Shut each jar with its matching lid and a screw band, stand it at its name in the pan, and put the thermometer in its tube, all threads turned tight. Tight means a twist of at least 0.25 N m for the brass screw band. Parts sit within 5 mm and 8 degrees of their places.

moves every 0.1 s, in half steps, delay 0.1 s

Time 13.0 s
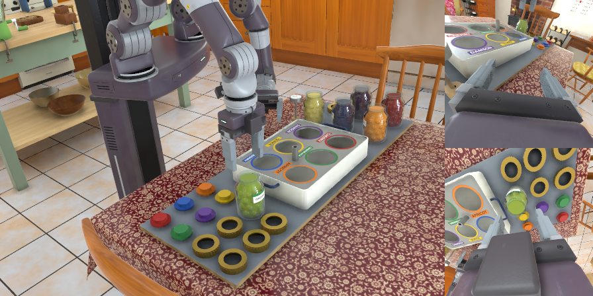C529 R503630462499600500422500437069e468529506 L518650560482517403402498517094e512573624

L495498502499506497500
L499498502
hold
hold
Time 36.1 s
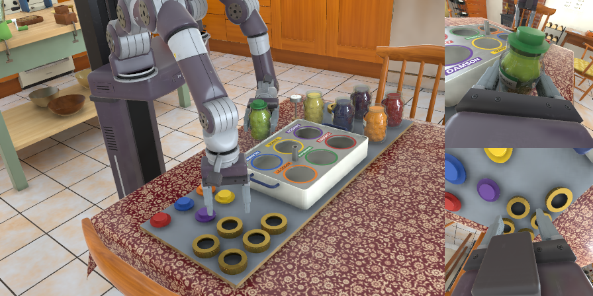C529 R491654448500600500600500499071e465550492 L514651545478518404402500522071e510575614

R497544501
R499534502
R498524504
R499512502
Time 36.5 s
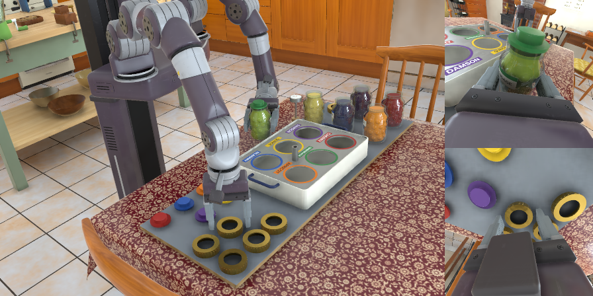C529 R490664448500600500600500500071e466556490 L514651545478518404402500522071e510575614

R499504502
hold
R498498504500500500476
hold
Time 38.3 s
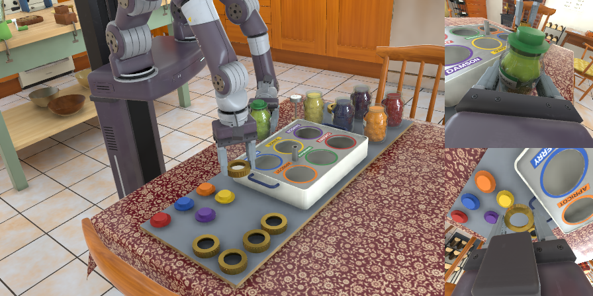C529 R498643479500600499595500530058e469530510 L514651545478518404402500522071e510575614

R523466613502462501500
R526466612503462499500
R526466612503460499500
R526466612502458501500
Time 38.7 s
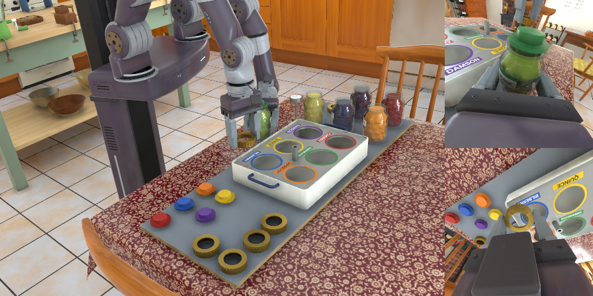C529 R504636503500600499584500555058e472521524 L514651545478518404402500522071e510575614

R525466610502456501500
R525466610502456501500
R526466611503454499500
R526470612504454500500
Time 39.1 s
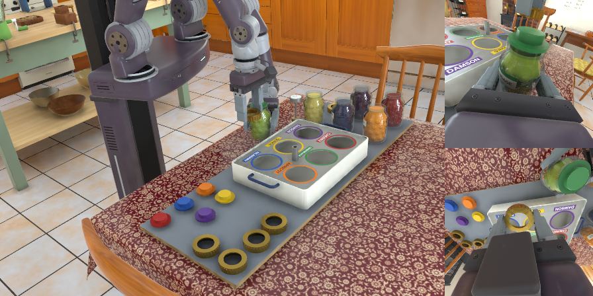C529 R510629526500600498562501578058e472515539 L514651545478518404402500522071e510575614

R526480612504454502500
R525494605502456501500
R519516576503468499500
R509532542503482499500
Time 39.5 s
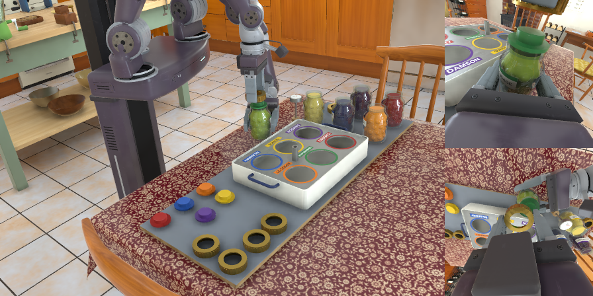C529 R515626548500600499534501594058e472513552 L514651545478518404402500522071e510575614

R503528517
R501514507
hold
hold
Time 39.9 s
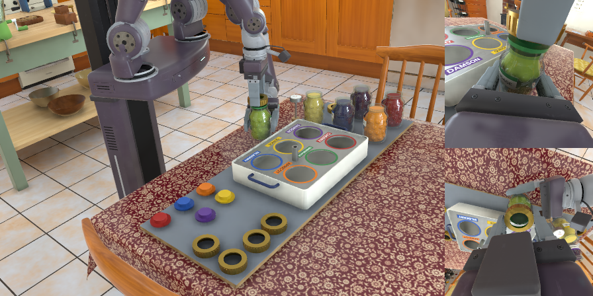C529 R516631551500600500530500595058e476516554 L514651545478518404402500522071e510575614

hold
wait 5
R498500499
hold
R497498501
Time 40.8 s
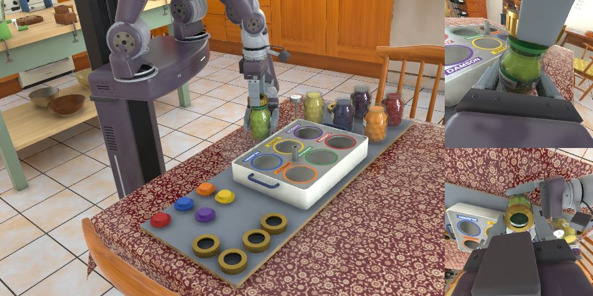C529 R516631551500600500530500595058e476516554 L514651545478518404402500522071e510575614

hold
R497498501
R499506502500498500500
R501512503
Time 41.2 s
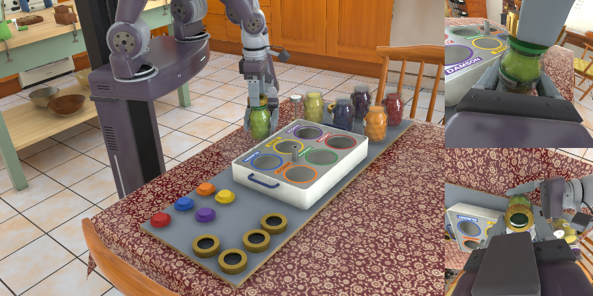C529 R516632551500600500530500596058e476516554 L514651545478518404402500522071e510575614

R500512500
R498510499
R497506501
hold
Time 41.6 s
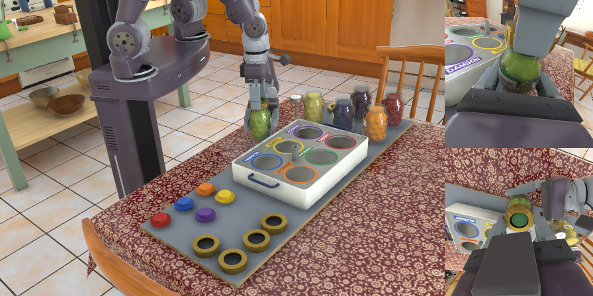C529 R517634551500600500529500596058e478518554 L514651545478518404402500522071e510575614

R497502501
hold
hold
hold
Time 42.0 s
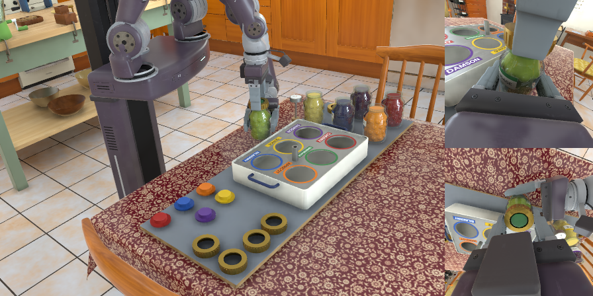C529 R517635551500600500529500596058e478518554 L514651545478518404402500522071e510575614

R497500501500536500500
R497500501498574499500
R497502501498598499500
R497502501500610500500
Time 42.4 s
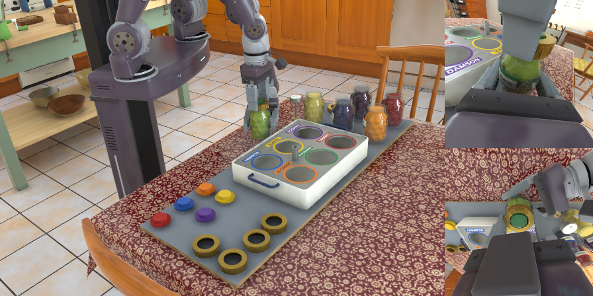C529 R517635551500600500560500580058e479518554 L514651545478517404402500522071e510575614

R497502501498616499500
R497500501497616501500
R496500500499616502500
R496500500499616502500
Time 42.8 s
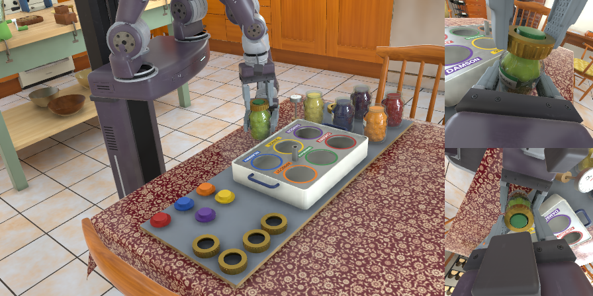C529 R517635552501600500600499508058e479518554 L514651545478517404402500522071e510575614

R496500500499616502500
R496500500499616502500
R496500500499618502500
R496500500499616502500
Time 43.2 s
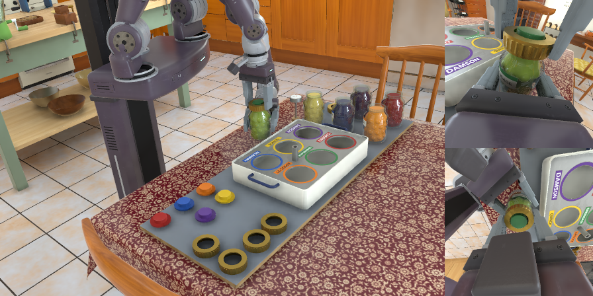C529 R517636551501600500571500430058e479519554 L514651545478518404402500522071e510575614

R496500500499616502500
R497500501499616502500
R497500501499616502500
R496500500498618499500
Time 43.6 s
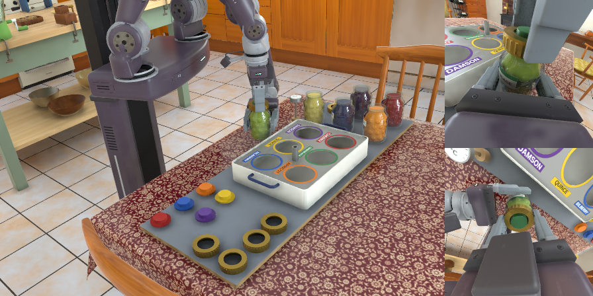C529 R517636551500600500494500400058e479519554 L514651545478517404402500522071e510575614

R496500500498618499500
R496500500497616501500
R496500500499616502500
R496502500499616502500
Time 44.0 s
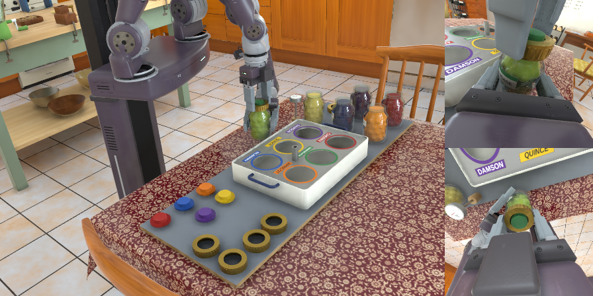C529 R517636552501600500420501440058e479519554 L514651545478517404402500522071e510575614

R496500500497616501500
R496500500496616503500
R496500500499616502500
R495502502499616502500
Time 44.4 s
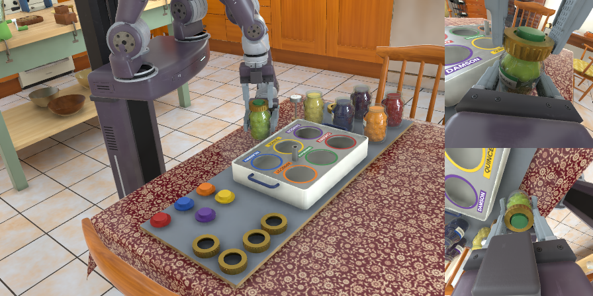C529 R517636551501600500402501521058e478519554 L514651545478517404402499522071e510575614

R495500502499618502500
R495500502499614502500
R496500500501604503500
R496500500501588503511
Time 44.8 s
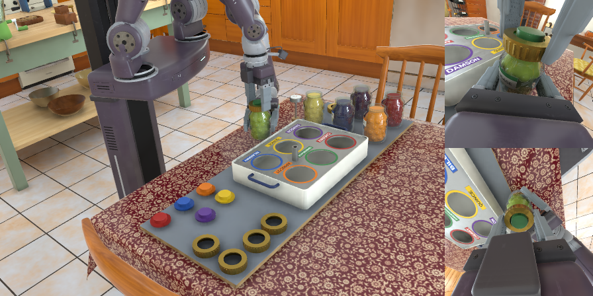C529 R517636552501600500450501587058e478519554 L514651545478518404402500522071e510575614

R496500500499552502500
R499500502500514500500
R499498502500466500500
R497498501500428500500
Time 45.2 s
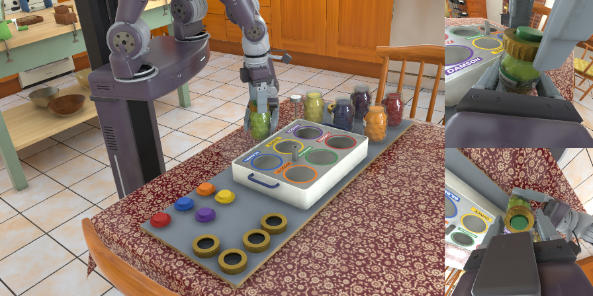C529 R517636552500600500477500597069e479519554 L514651545479518404402500522071e510575614

R497498501500402500500
R497498501502388501500
R500498500502384501500
R500498500500382500500
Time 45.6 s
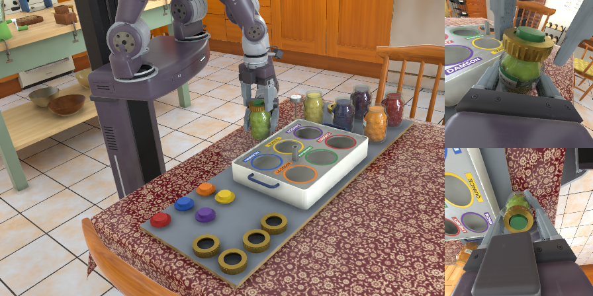C529 R516636552500600500418500557069e479519554 L514651545478518404402500522071e510575614

R497498501500382500500
R497498501502382501500
R497498501502382501500
R500498500502382501500
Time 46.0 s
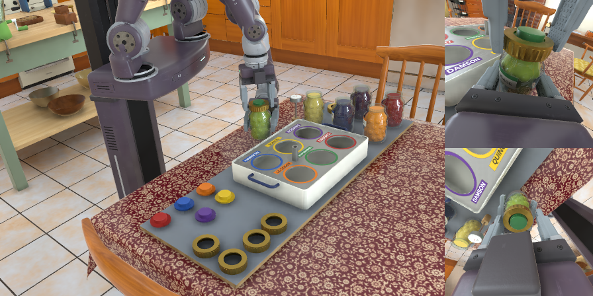C529 R516636551500600500404500474069e479519554 L514651545478518404402500522071e510575614

R500498500500382500500
R497498501500384500500
R497498501502394501500
R499498502502412501478
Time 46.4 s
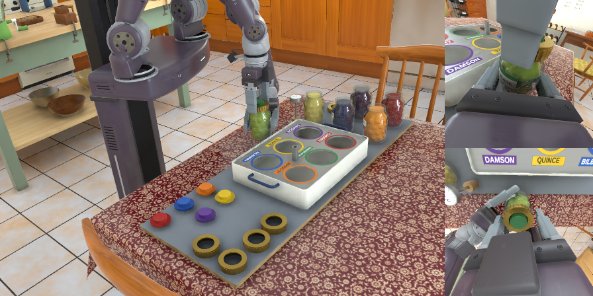C529 R516636551500600500457500410069e479519554 L514651545478518404402500522071e510575614

R500498500500446500500
hold
hold
R497500501500506500500
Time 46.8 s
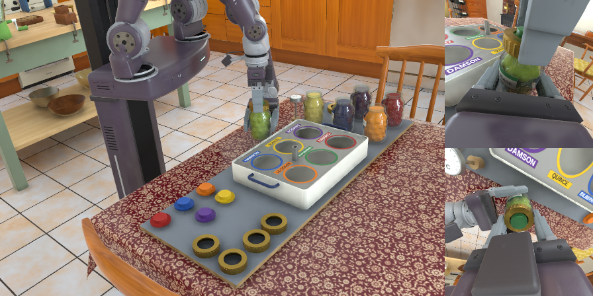C529 R517636551500600500488500401058e479519554 L514651545479517404402500522071e510575614

R497500501500536500500
R497500501498572499500
R497498501498598499500
R497500501498612499500
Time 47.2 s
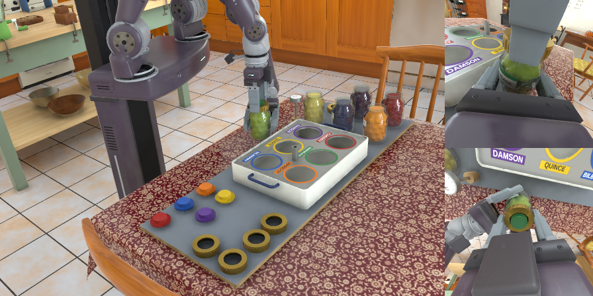C529 R517636552500600500454500411058e479520554 L514651545478517404402500522071e510575614

R498500499498616499500
R498500499498618499500
R496500498497618501500
R496500500497618501500
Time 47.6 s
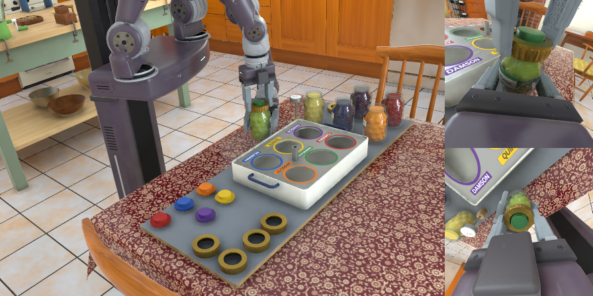C529 R517636552500600501403501476058e479520554 L514651545478517404402500522071e510575614

R496500500497618501500
R496500500497618501500
R496500500496618503500
R496500500496616503500
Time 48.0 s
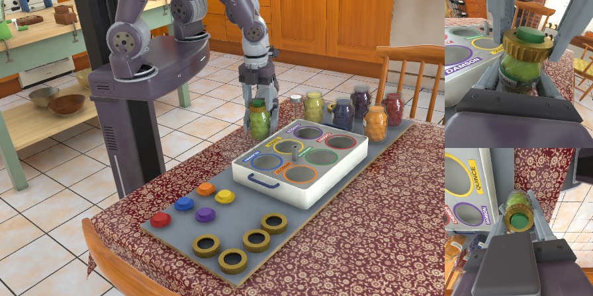C529 R517637552501600501419500559058e479520554 L514651545478517404402500522071e510575614

R496500500497606501500
R496500500497588501500
R496498500499556502500
R497500501500526500500
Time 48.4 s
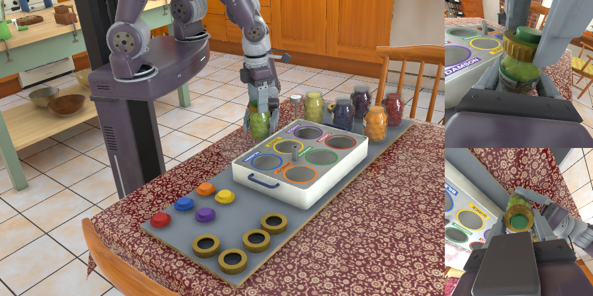C529 R517637551500600500474500597059e479520554 L514651545476517405403500525071e510575614

hold
hold
R497498501500504500514
hold
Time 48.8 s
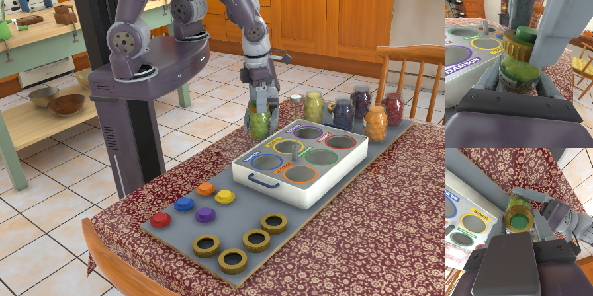C529 R516637551500600500479500598058e479520554 L514651545477517404403500523071e510575614

hold
hold
R499498502500496500500
R499500502500468500500
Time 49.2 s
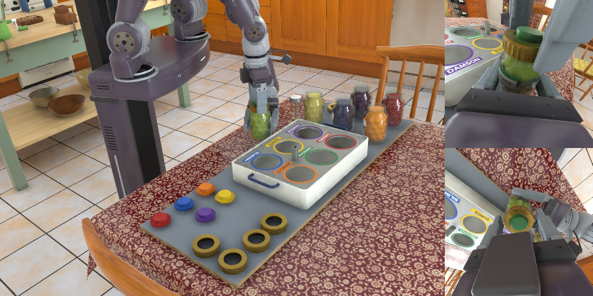C529 R516637551500600500481500598072e479520554 L514651545479518404402500522071e510575614

R500500500500436500500
R498498499500414500500
R497498501500402500500
R497498501501396498500
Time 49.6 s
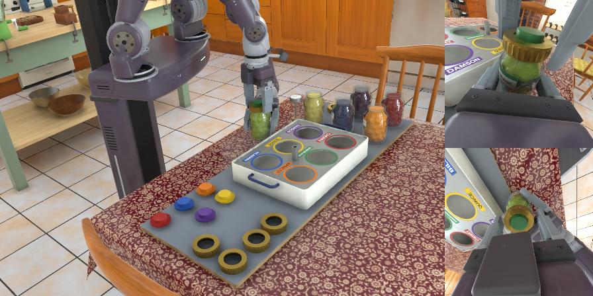C529 R517637551500600500437500577072e479520554 L514651545478518404402500522071e510575614

R497498501501394498500
R497498501500396500500
R499498502501396503500
R500498500502396501500
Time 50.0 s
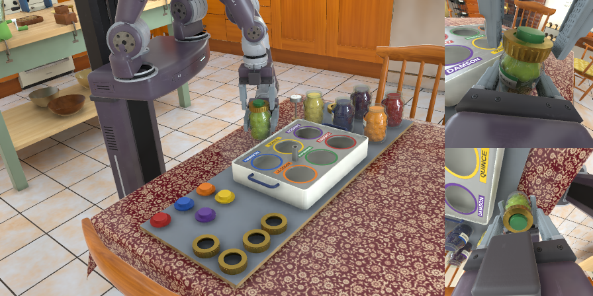C529 R516637552500600500401500511072e479520554 L514651545478518404402500522071e510575614

R498498499500396500500
R497498501495394497500
R497498501492394494500
R500500500489396486500
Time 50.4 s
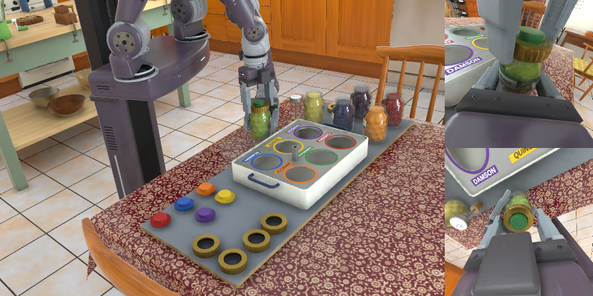C529 R517637551502600498422500438072e478520554 L514651545478518404402500522071e510575614

R501500498487398480500
R500498500489406477500
R499498502493422477500
R499498502497454483500
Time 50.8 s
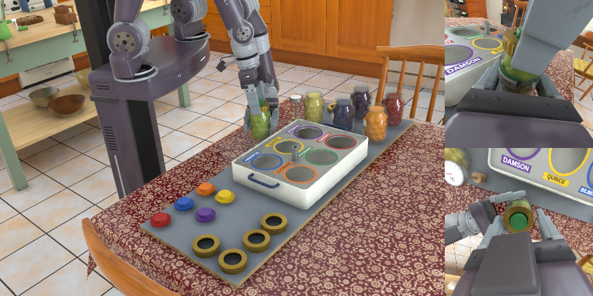C529 R517637551519598497482500402072e475518555 L514651545478518404402500522071e510575614

R498498499499484493475
hold
hold
hold
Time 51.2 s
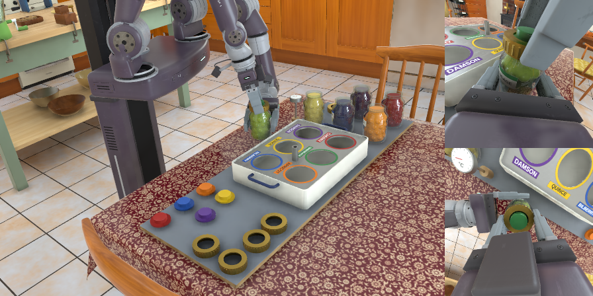C529 R517637551525597498495500400058e475517554 L514651545478518404402500522071e510575614

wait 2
L499496502500498500523
hold
R500496500 L497498501501500498500
hold
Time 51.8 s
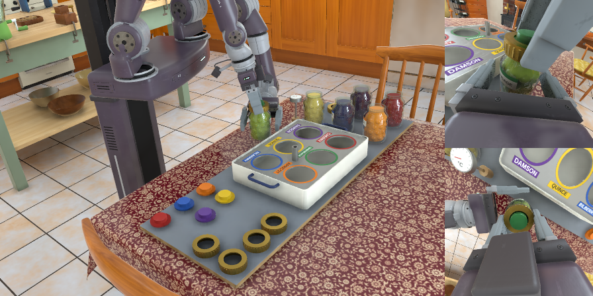C529 R517637551524597498495500400058e475517554 L515650545479518404402500521094e510575614

R499480502 L501500516500502500500
R499456502 L505498545500504500500
R507438490500504500500 L509498573500508500500
R523432467500510500500 L513498593500512500500
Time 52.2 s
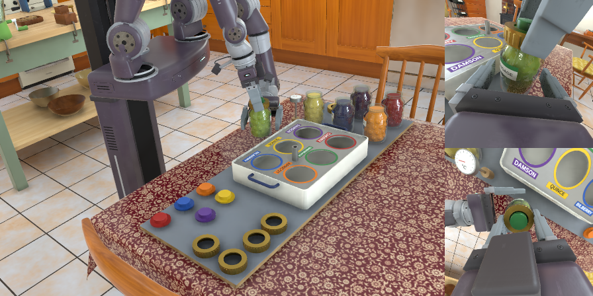C529 R517633551524597498495500400058e473514554 L515651549477518404403500523094e511574617

R539442443501516498500 L522498602
R550460429499520497500 L531496602500502500500
R557474419498522499500 L543494594500492500500
R559480415498522499500 L561490585500482500500
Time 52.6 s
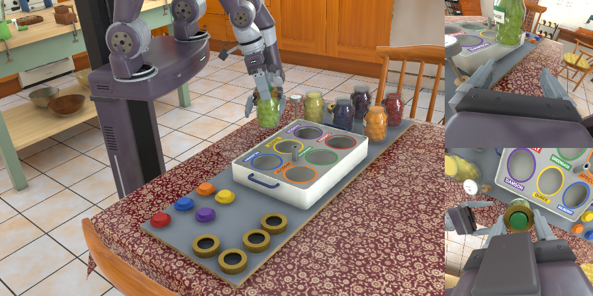C529 R524623541523597497485500401058e469510550 L520650570473518405404500527094e517574631

R560482413499520497500 L574486576500478500500
R559484411499518497500 L583484567500480500500
R559486411499516497500 L588484561500486500500
R561488412499516497500 L588484561500488500500
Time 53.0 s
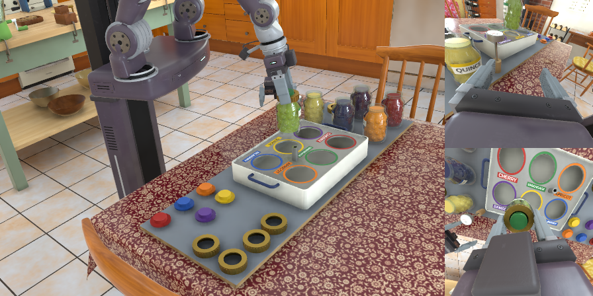C529 R537620523522597493471500404058e475515542 L535648587486518403401500514094e520573644

R560490413499516497500 L592482553500490500500
R556494416499514497500 L595480542500492500500
R545506431499510497500 L579484516500494500500
R530518452497506496500 L546490482
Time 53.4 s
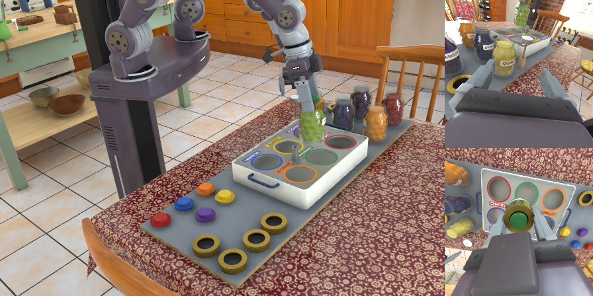C529 R549619505521597491461500408058e483524533 L555645597493518402400500507094e525575652

R515520474 L517494468501496498500
R505508489498502499500 L503494479
R499500497 L499496493
hold
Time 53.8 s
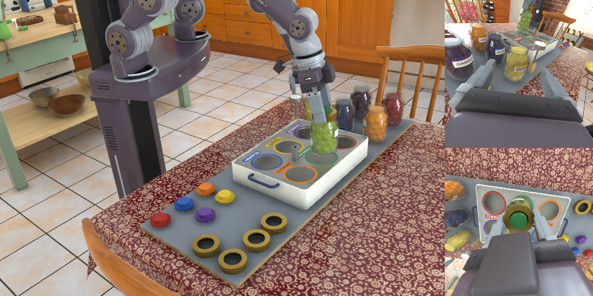C529 R554623498522597490458500409058e487530529 L562643593495518402400500505094e526575649

hold
hold
hold
hold
hold
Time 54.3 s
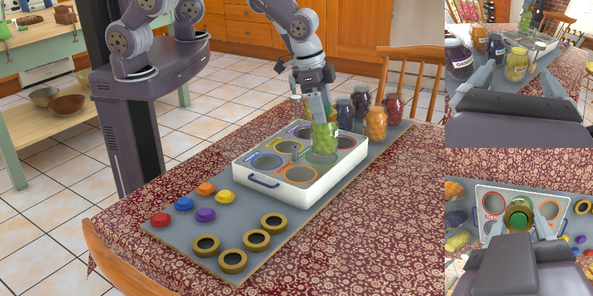C529 R554623498522597489458500409058e487530529 L562643593495518402400500505094e526575649

R493516497
R490538493
R491550496
R494550499
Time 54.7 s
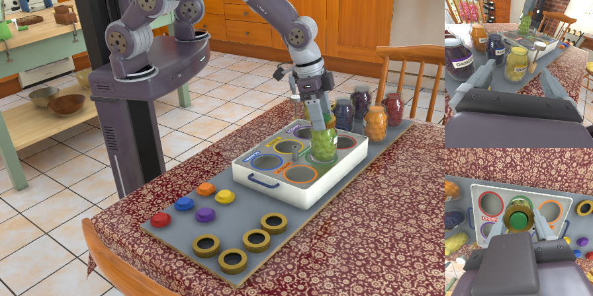C529 R553629497522597489458500409058e488532528 L562643593496518402400500505094e526575649

R497544501
R497538501
R497526501
R497516501
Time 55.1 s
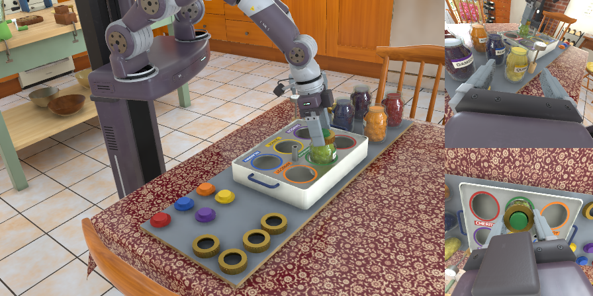C529 R553639497522597489458500409058e491538527 L562643593496518402400500505094e526575649

R497506501
R497504501500502500514
hold
hold
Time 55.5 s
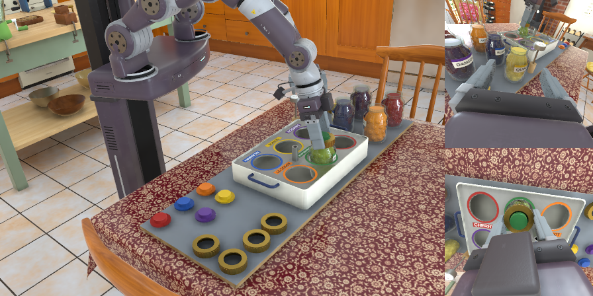C529 R553641497522597489457499410058e492540527 L562643593496518402400500505094e526575649

hold
hold
hold
hold
hold
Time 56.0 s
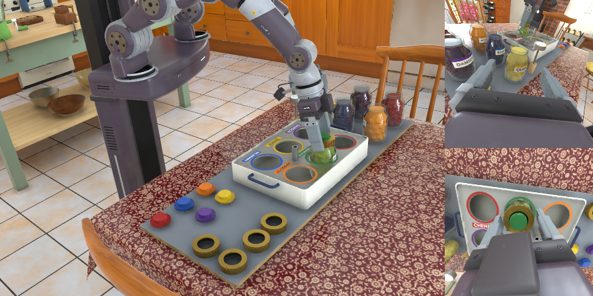C529 R553641497522597489457499410072e492541527 L562644593495518402400500505094e526575649

hold
hold
hold
R496472498
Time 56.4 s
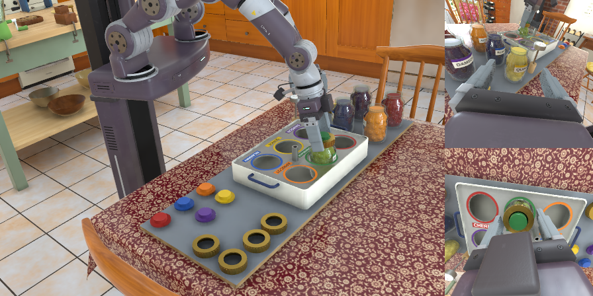C529 R553641497522597489457499410072e492540527 L562643593496518402400500505094e526575649

R490446497502500501497
R461444490504506502500
R429462481504510506497
R408488473505514509500
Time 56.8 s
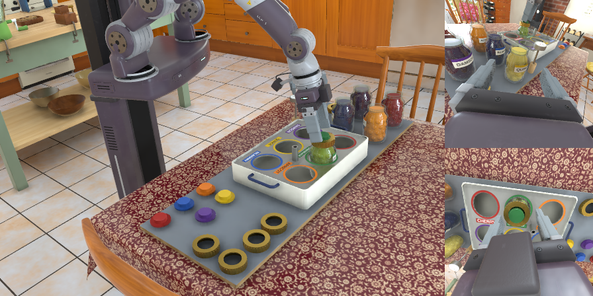C529 R550633496521597490456500410069e488534527 L562643593495518402400500505094e526575649

R401508470506516510496
R397520470508518511500
R394524471506520512497
R394524471506522512500
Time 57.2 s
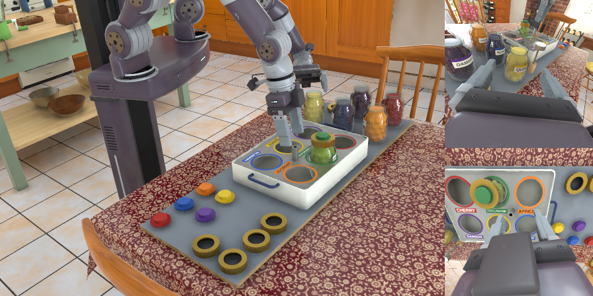C529 R530634490514599492446501416062e480528523 L562643593495518402400500505094e526575649

R394524471506522510497
R394526471508524511500
R395530469508524511497
R399534471507524508500
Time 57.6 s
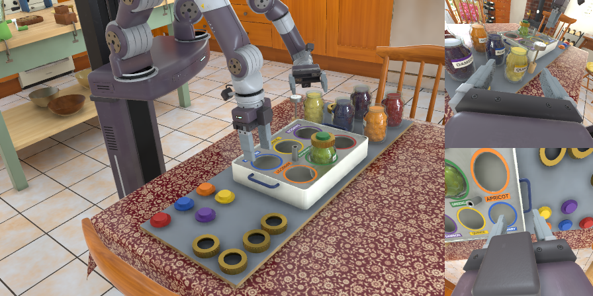C529 R508639484506600495433501426056e472526516 L562643593495518402400500505094e526575649

R406538474507524508500
R431540482505520507500
R460540492502512505500
R482526496
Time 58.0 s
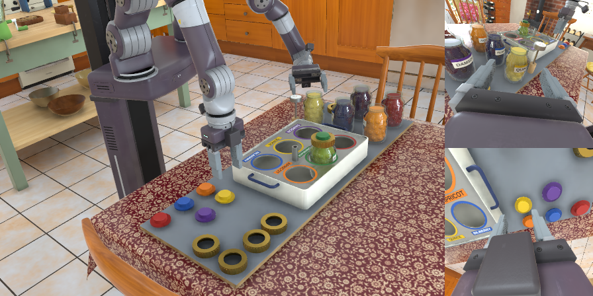C529 R490647478501600500422501438053e466530508 L561643593495518402400500505094e526575649

R492510498
R496502500
hold
hold
